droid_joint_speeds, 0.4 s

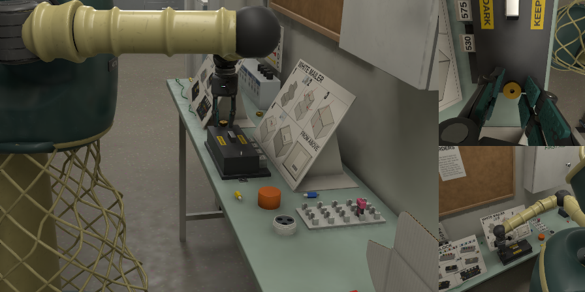R joints 93 -5 74 108 88 74 -165, 443 296 940, 0 0 -100, -99 -12 0, 34. Torso joints 743. Camera 741 -1325 1532, -17 91 -38, 98 20 2

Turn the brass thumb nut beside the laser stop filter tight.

[0.00, 0.00, 0.00, 0.00, 0.00, 0.00, 0.01, 1.00, 0.000]
